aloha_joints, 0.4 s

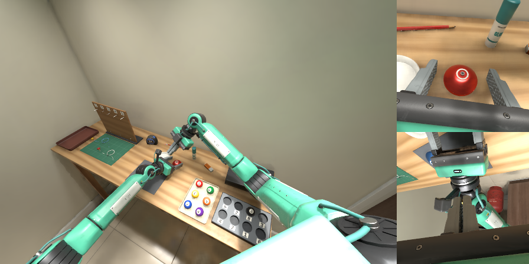R joints 41 18 -28 89 -109 92 104, 638 -65 983, 0 68 -74, -90 -32 -29, 3. L joints 40 13 -59 70 -114 26 -30, 699 -90 829, 46 -76 -46, -85 -52 0, 76. Torso joints 705. Camera 137 -30 1506, 73 -26 -63, -34 -94 0
[0.700, 0.221, -1.026, 1.227, -1.983, 0.462, -0.526, 0.69, 0.716, 0.312, -0.495, 1.548, -1.900, 1.599, 1.809, 0.02, 0.705]

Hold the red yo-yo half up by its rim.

[0.699, 0.209, -1.032, 1.198, -1.956, 0.446, -0.562, 0.69, 0.716, 0.312, -0.495, 1.549, -1.900, 1.599, 1.810, 0.00, 0.705]
